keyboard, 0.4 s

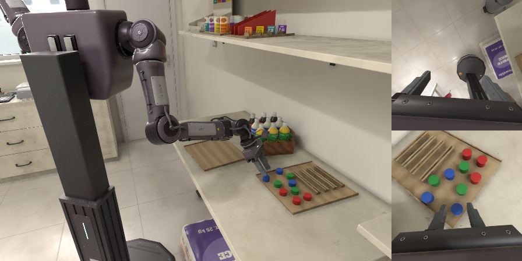R 270 590 853, 50 82 -28, -50 1 -87, 42. L -568 140 1333, 0 100 0, 96 0 -27, 110. Base. Camera 647, -2 42 91, 100 4 0

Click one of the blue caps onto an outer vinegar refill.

R> f12 w1
